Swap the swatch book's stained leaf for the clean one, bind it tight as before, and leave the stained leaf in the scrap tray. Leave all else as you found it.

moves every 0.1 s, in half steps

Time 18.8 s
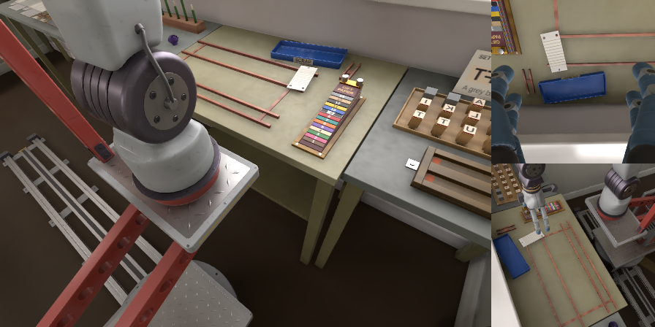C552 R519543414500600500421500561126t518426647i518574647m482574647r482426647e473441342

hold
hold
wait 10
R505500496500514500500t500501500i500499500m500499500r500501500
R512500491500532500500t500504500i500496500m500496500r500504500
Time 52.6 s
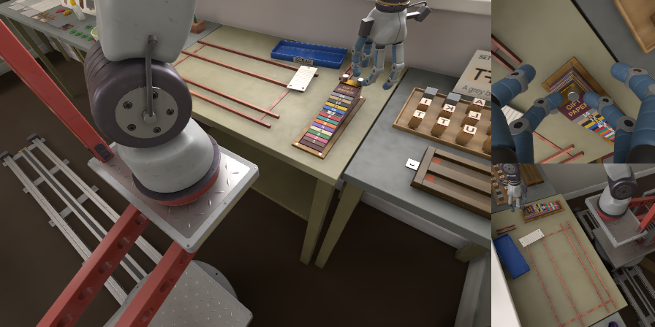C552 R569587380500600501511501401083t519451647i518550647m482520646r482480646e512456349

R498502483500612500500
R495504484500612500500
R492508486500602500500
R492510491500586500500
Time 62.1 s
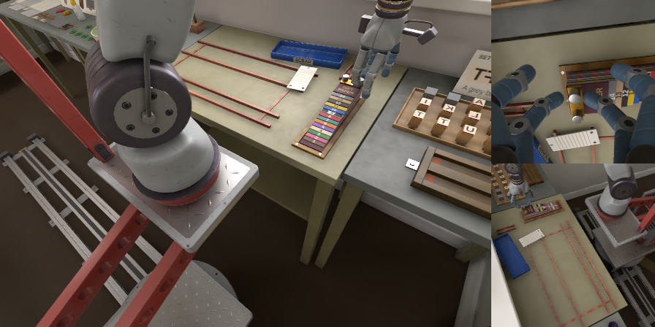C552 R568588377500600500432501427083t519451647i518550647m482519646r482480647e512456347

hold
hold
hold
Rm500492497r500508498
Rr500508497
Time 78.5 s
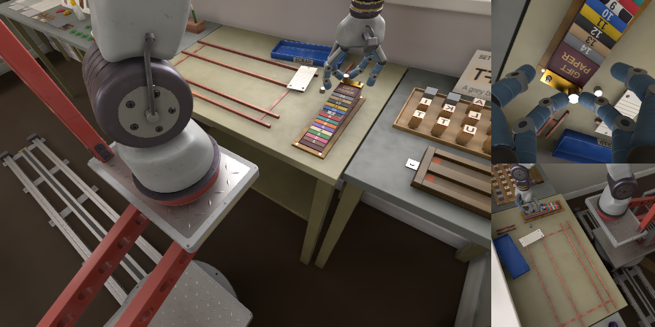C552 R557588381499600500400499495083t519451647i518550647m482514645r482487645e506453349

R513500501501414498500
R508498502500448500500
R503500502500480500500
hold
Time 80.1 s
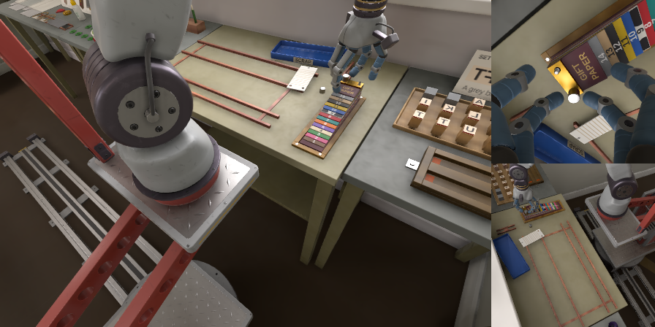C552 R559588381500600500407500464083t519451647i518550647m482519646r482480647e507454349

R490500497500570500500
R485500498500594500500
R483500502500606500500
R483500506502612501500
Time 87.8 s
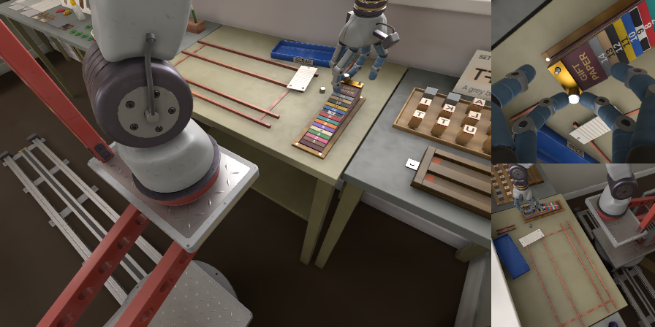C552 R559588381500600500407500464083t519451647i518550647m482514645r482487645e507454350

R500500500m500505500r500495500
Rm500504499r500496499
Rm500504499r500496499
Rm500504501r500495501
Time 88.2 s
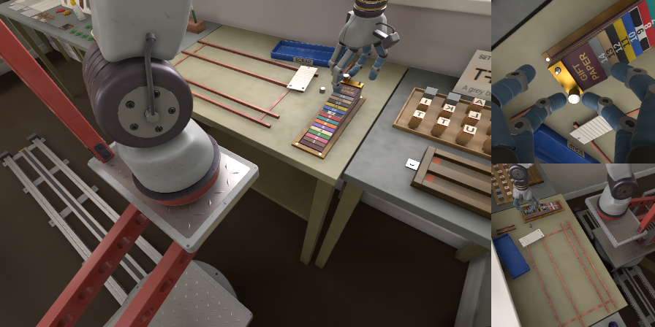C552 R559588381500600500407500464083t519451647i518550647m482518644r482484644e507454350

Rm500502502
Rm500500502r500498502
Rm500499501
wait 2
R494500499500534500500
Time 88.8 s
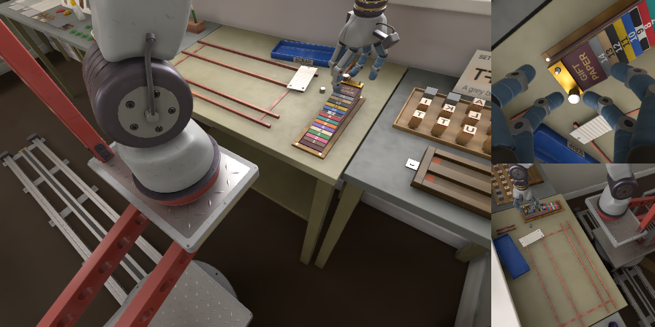C552 R559588381500600500407500464083t519451647i518550647m482519646r482480646e507454350

R489500499500570500500
R486500501500596500500
R485500503500606500500
R484500505500612500500
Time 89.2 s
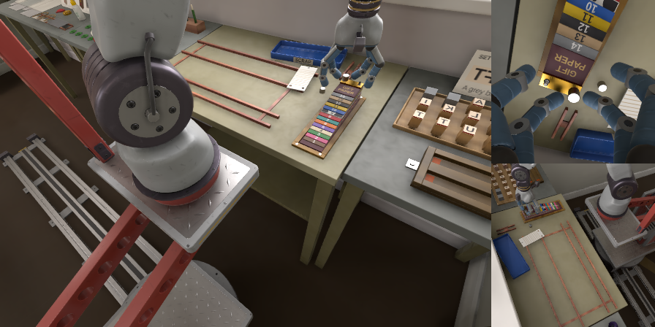C552 R556588382500600500406500534083t519451647i518550647m482519646r482480646e505453350

R484500507502614501500
R487500511502614501500
R489500515502614501500
R493500517499614502500
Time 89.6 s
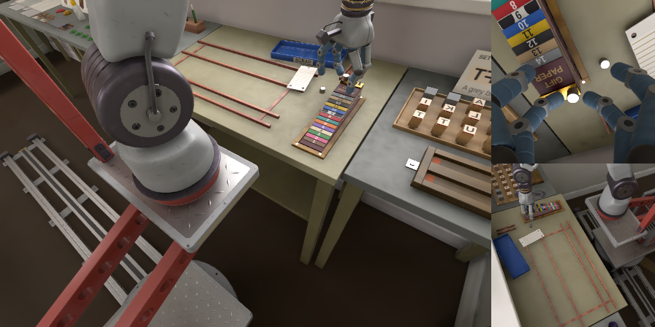C552 R553588384500600500451500587083t519451647i518550647m482519646r482480646e504453350

R496500516499614502500
R499500518500614500500
R502500517500614500500
R506500517502614501500
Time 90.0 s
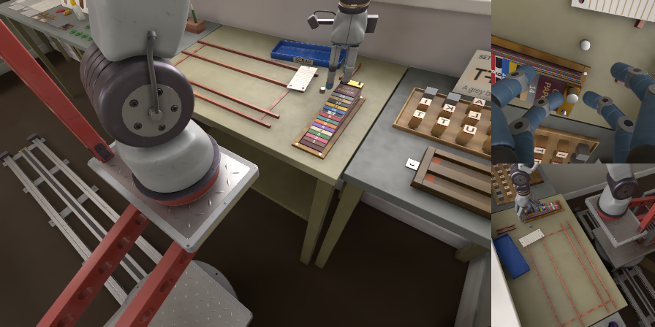C552 R553588388500600500539501592083t519451647i518550647m482519646r482480646e504453352

R508500514502614501500
R512500511500612500500
R513500510500612500500
R515500506500614500500
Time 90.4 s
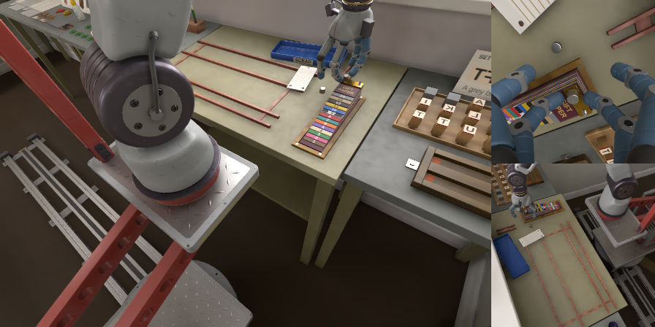C552 R555588390500600500590500544083t519451647i518550647m482519646r482480646e505454354

R517500503500614500500
R519502499500614500500
R518500496500614500500
R516500493500614500500
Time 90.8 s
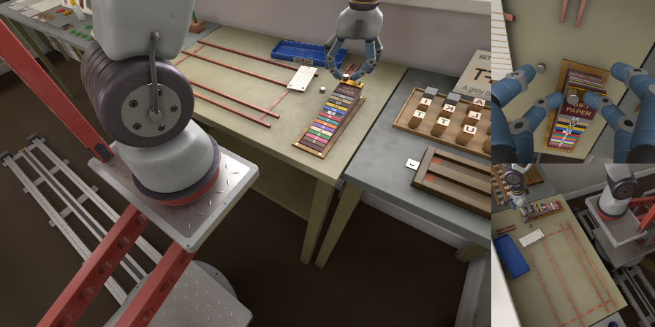C552 R559588390500600500590500455083t519451647i518550647m482519646r482480646e507456354

R512500491500614500500
R511500488500614500500
R510500487500614500500
R505500482500614500500
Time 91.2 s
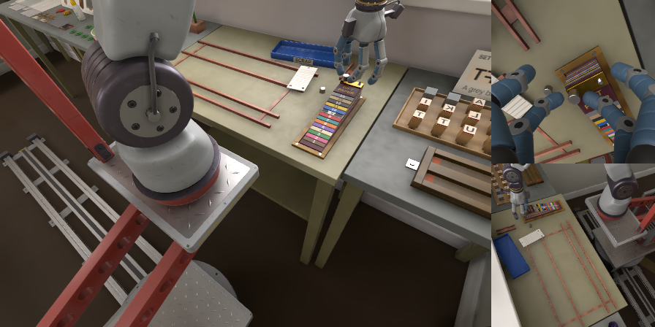C552 R561588387499600500529500404083t519451647i518550647m482519646r482480646e509456353

R501500482500612500500
R498500483500612500500
R497500485500612500500
R494502485500602500500
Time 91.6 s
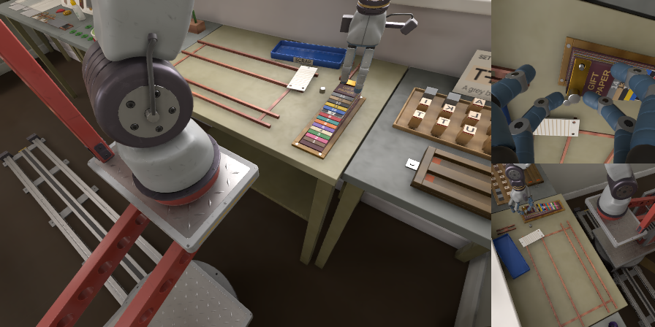C552 R561588384500600500451500413083t519451647i518550647m482519646r482480646e509455351

R493502489500586500500
R494502494500552500500
R498500499500520500500
R500500500
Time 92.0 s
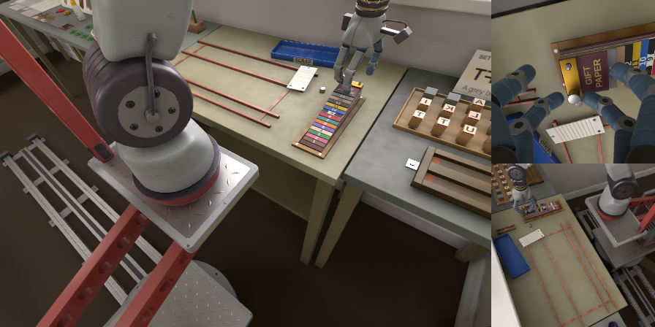C552 R560589382500600500427500432083t519451647i518550647m482519646r482480646e508455350

hold
Rm500496501r500504501
Rm500492497r500508497
Rm500492497r500508497
Rm500492497r500508497
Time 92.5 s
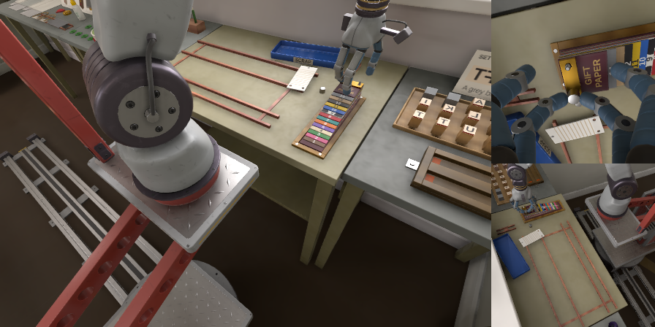C552 R560589382500600500427500432083t519451647i518550647m482514645r482487645e508455350

Rm500492497r500508497
hold
hold
Rm500492497
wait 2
R504500505500466500500
R507500508500432500500
R507500513500406500500
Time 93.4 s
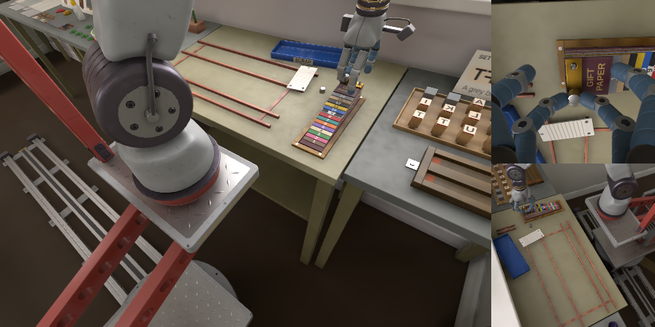C552 R561589383500600500444500417083t519451647i518550647m482514645r482487645e508455351

R506498515500394500500
R504500518500388500500
R499500518501386498500
R496500516501386498500
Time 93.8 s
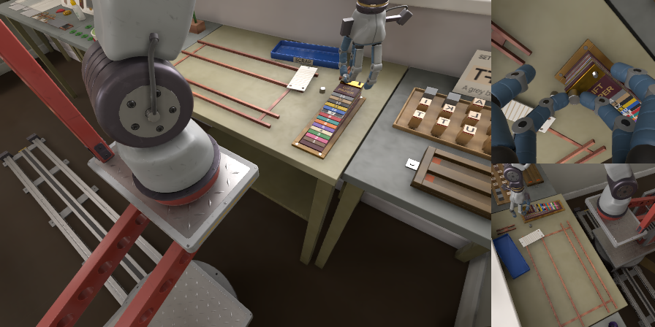C552 R561589387500600500519500402083t519451647i518550647m482514645r482487644e509456353

R493498517501386498500
R489500515500386500500
R489498512500386500500
R486500508500386500500
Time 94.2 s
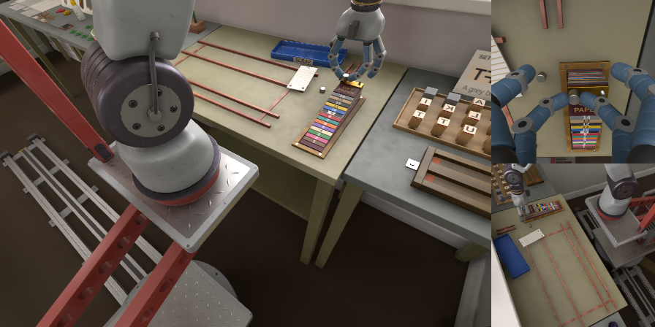C552 R559588389500600500585500447083t519451647i518550647m482514645r482487645e508456354

R485498506500386500500
R483500502500388500500
R484500500500388500500
R484500496500386500500
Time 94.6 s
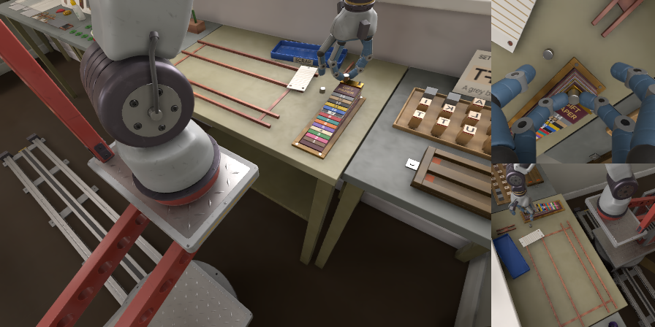C552 R556588390500600500599500514083t519451647i518550647m482514645r482487645e506455354

R486498492501386498500
R488498489501386498500
R489498487500386500500
R493500484498386499500
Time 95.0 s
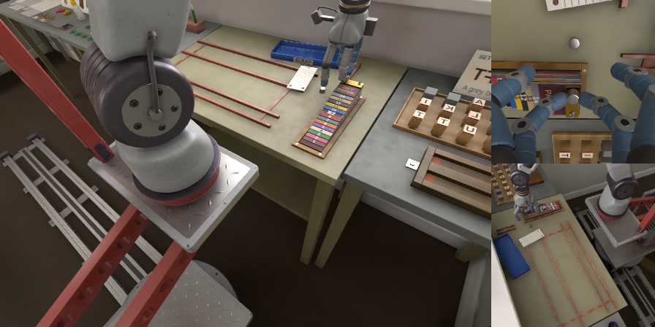C552 R553588388500600500549500587083t519451647i518550647m482513645r482486645e504453353

R495500484498386499500
R500500484500386500500
R503498483500386500500
R507498483500386500500
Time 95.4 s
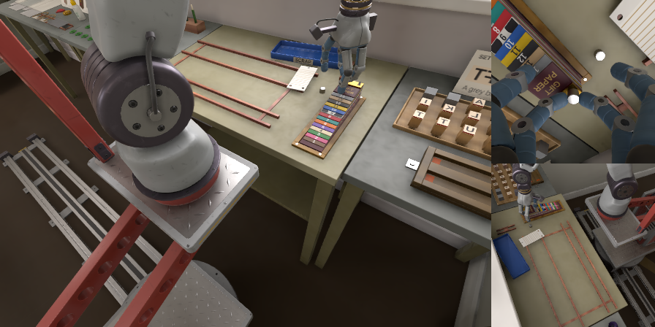C552 R553588384500600500470499595083t519451647i518550647m482513645r482486645e504453351

R509500484498386499500
R511500488498386499500
R512500491500386500500
R516500493500386500500
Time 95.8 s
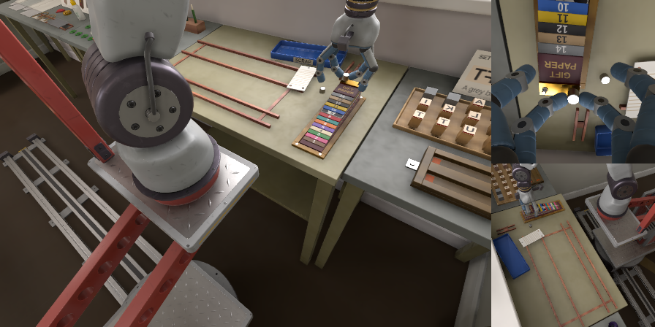C552 R555588382500600500410500543083t519451647i518550647m482513645r482486645e505453350

R518500496500388500500
R516500500501398498500
R513500501501414498500
R507500499498448499500
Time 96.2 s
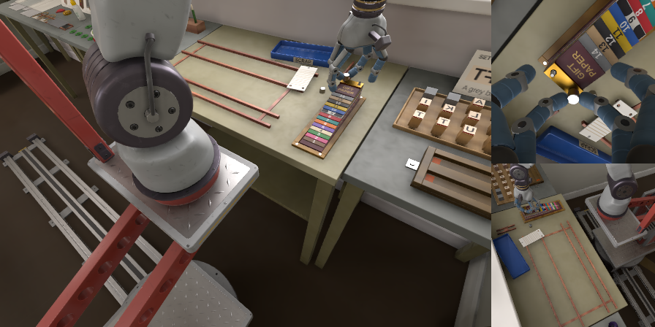C552 R558588381500600501404500473083t519451647i518550647m482514645r482487645e507454349

R502500501498480499500
hold
R500500500
hold
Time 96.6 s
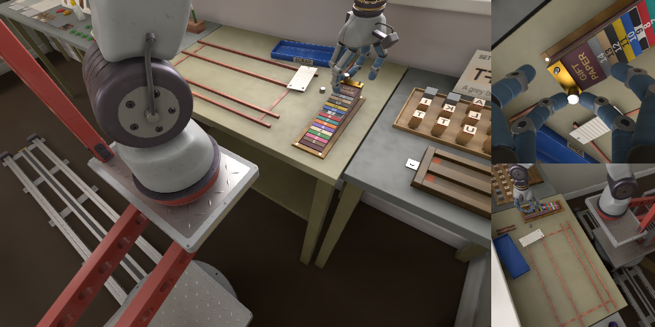C552 R559588381500600500407500464083t519451647i518550647m482514645r482487645e507454350

R500498500
R500496500
R500494500
R500494500
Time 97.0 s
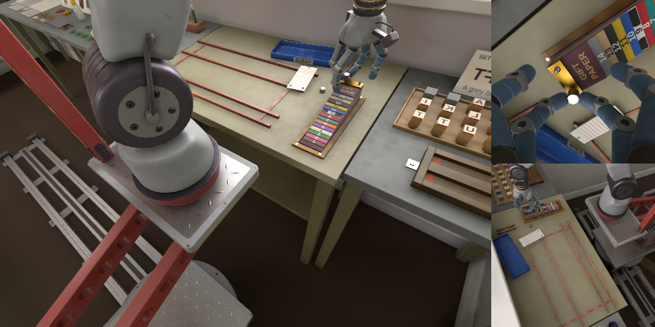C552 R559588381500600500407500464083t519451647i518550647m482514645r482487645e506453349

hold
hold
hold
R498490499500504500500
R495480497500514500500
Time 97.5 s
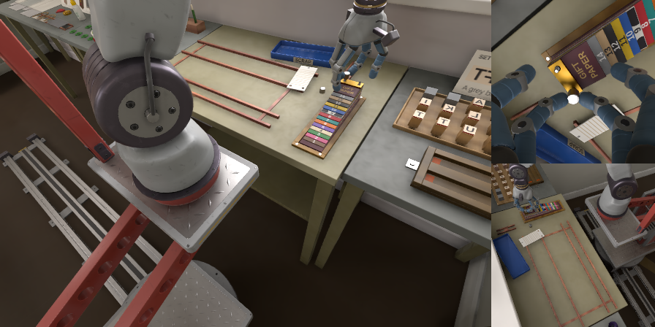C552 R559587381500600500406500465083t519451647i518550647m482514645r482487645e506453349

R482474492500542500500
R470476488502572501500
R459480486502592501500
R457488487499602502500
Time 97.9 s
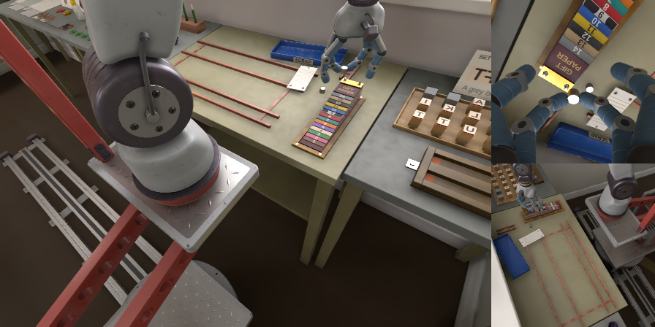C552 R554582380500600501400500501083t519451647i518550647m482514645r482487645e500449346

R455494491499606502500
R456496493500608500500
R458496497500608500500
R461500496501608503500
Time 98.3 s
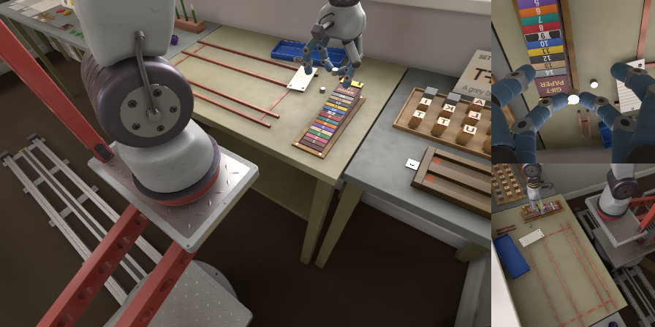C552 R544581378500600500435500576083t519451647i518550647m482514645r482487645e493446344

R464502498501608503500
R466502499500608500500
R468502500500608500500
R469504498500606500500
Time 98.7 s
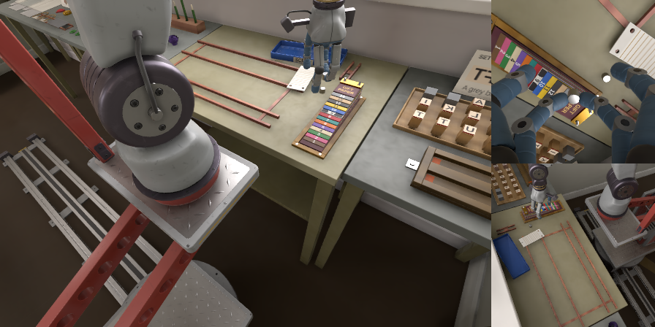C552 R537581377500600500497500600083t519451647i518550647m482514645r482487645e489445343

R464512494500596500500
R457520487500580500500
R454534481502550501500
R457550478502522501500
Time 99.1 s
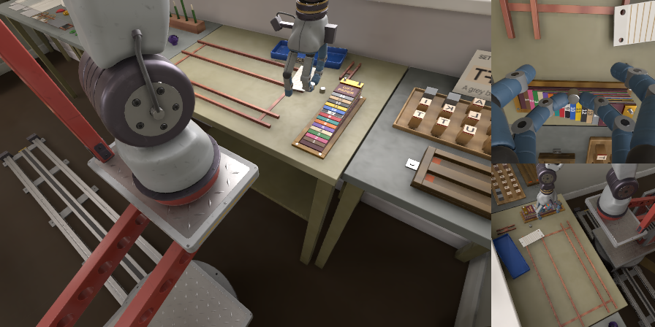C552 R529584375500600500557500582083t519451647i518550647m482514645r482487645e487444343

R470566483
R484572491
R495564497
R498548499
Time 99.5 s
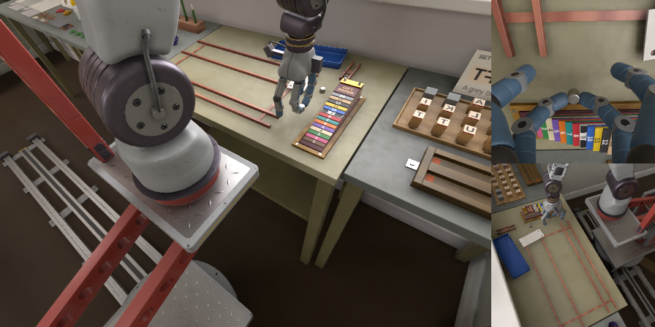C552 R524598373500600500560500580083t519451647i518550647m482514645r482487645e496449350

R500528500
R500514500
hold
hold
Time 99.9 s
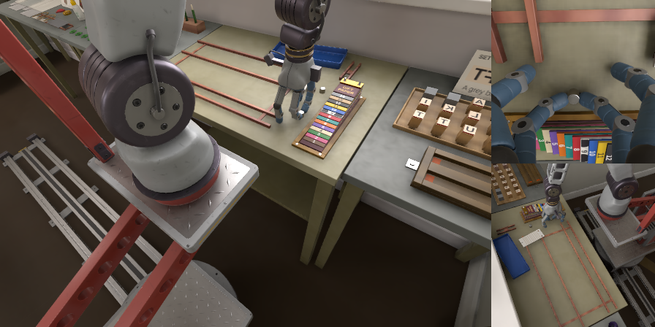C552 R524603373500600500560500580083t519451647i518550647m482514645r482487645e500452353

R500500500
hold
Rm500504500r500496500
Rm500504499r500496499
hold
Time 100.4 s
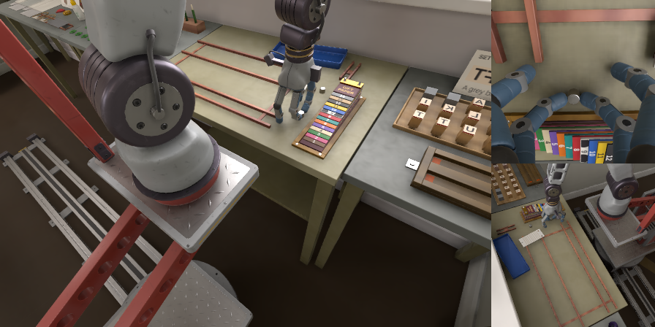C552 R524603373500600500560500580083t519451647i518550647m482515645r482485645e500452353

Rm500505500r500495500
Rm500504502r500496502
Rm500501502r500499502
Rm500500501
Rm500499501r500500501
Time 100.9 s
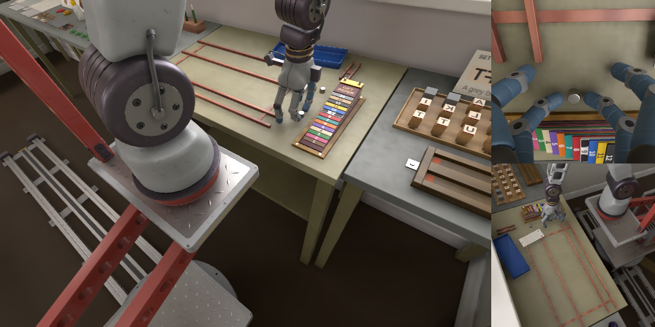C552 R524603373500600500560500580083t519451647i518550647m482520646r482480646e500452353

Rr500500501
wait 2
R500492500t500509500i500491500m500521500r500479500
R500484500
R500472500
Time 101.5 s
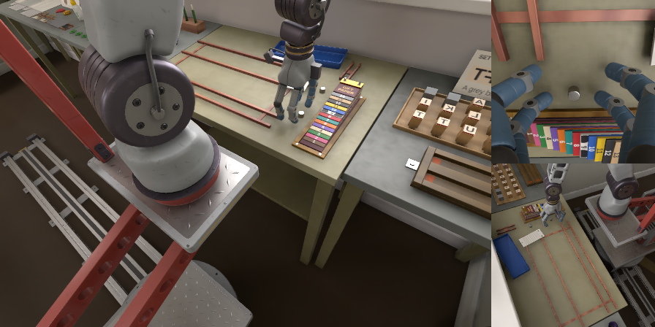C552 R524601373500600500560500580070t519458647i518543647m482534647r482466647e499451352

R502462501
R502454501
R504454500
R519450504
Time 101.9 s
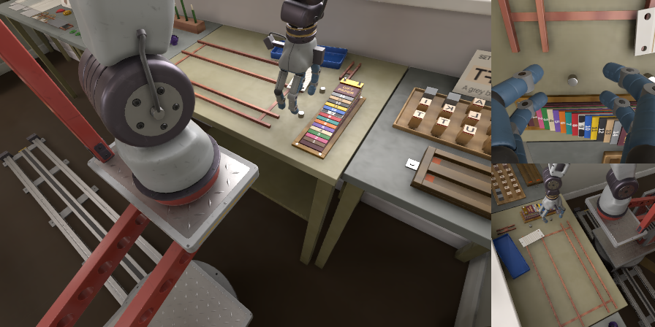C552 R525592373500600500560500580065t519460647i518541647m482540647r482459647e491446346

R538446510500506500500
R559452513500526500500
R574464516500550500500
R574480516499578502500
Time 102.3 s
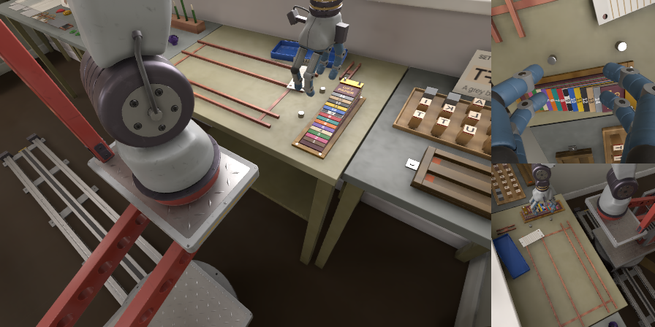C552 R537582376500600500578500563065t519460647i518541647m482540647r482459647e490445342

R567490515499598502500
R561498514498606499500
R558502512498608499500
R558506512500608500500
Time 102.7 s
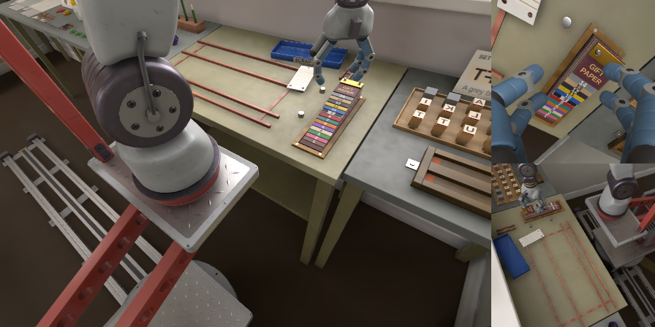C552 R550582378499600499600501492065t519460647i518541647m482540647r482459647e497448345

R555512513500604500500
R544516511500584500500
R531516506498560499500
R517510503499532497500
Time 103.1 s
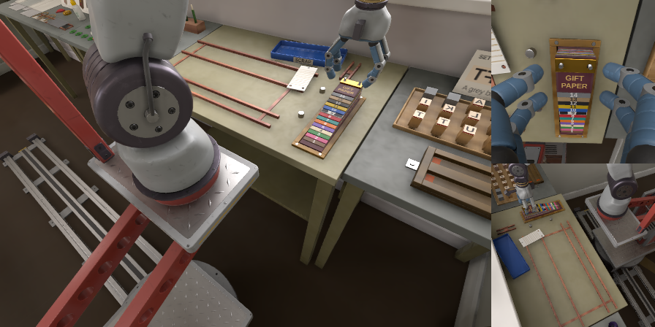C552 R558585380499600499581500441065t519460647i518541647m482540647r482459647e505452348

R505504503501512498500
R500500500
hold
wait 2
R500508500
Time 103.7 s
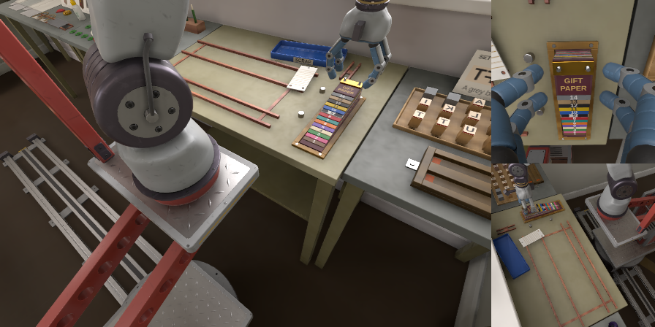C552 R559585380499600500580500439065t519460647i518541647m482540647r482459647e505453348

R498518499
R498530499
R500538500
R500540500
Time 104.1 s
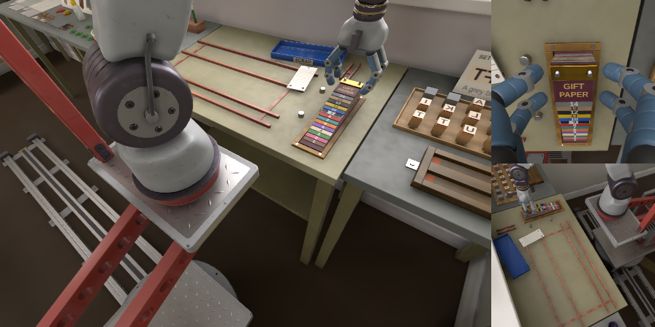C552 R559590380499600500580500440065t519460647i518541647m482540647r482459647e509455350

R500534500
R500522500
R500512500
R500506500
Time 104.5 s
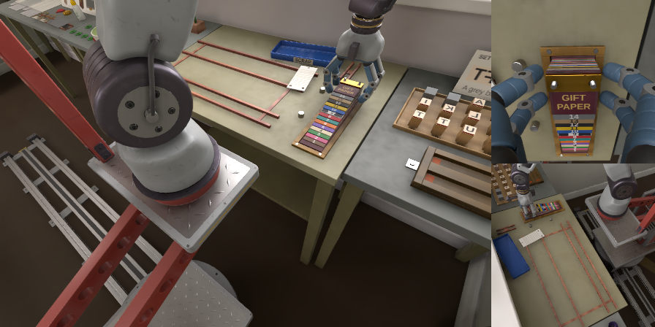C552 R559596380499600500580500440065t519460647i518541647m482540647r482459647e512457352

hold
R500500500
hold
Rt500502500i500498500m500498500r500502500
Rt500505500i500495500m500495500r500505500
Rt500505500i500492500r500508500
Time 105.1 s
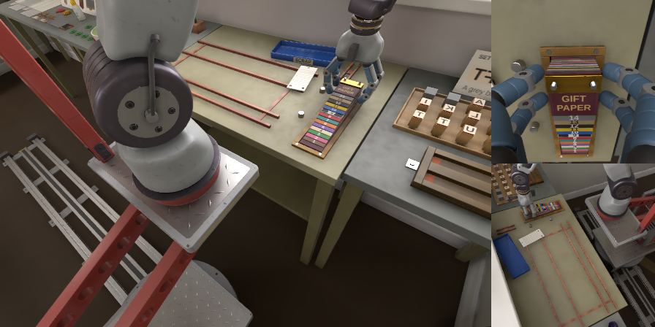C552 R559596380499600500580500440061t519462647i518539647m482539647r482461647e512457352

Rt500505500i500495500m500495500r500505500
Rt500505500i500495500m500495500r500505500
Rt500505500i500495500m500495500r500504500
Rt500502499i500496499m500497499r500504499
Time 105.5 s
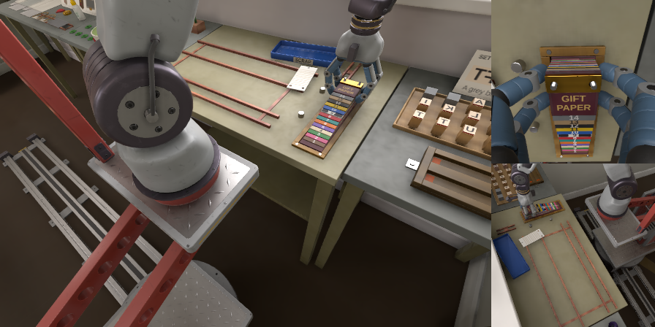C552 R559596380499600500580500440052t519467647i518534647m482534647r482466647e512457352

hold
hold
hold
R500498500
R500494500
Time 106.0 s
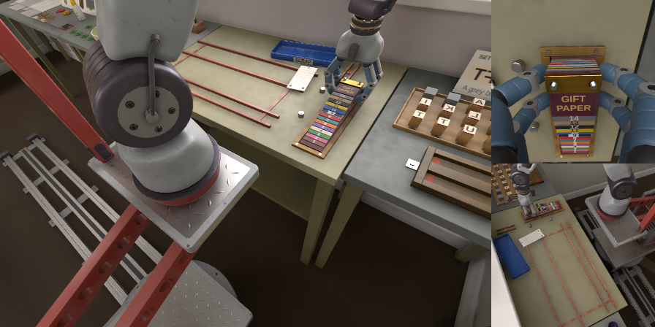C552 R559596380499600500580500440052t519466646i518534646m482534646r482467646e512457352

R500488500
R500486500
R500488500
R500492500
